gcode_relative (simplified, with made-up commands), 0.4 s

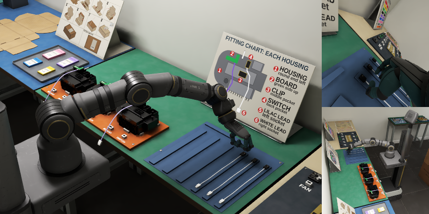R 591 -306 40, 0 -7 -100, 0 -100 7, 11, tips 14 22 90, 15 56 92, 5 36 62. Base. Camera -518 -1065 1079, 58 61 -55, 72 -69 -1

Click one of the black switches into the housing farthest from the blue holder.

G91 G1 X5.7 Y0.0 Z-14.4 A0.0 B0.0 C0.0 S11.6
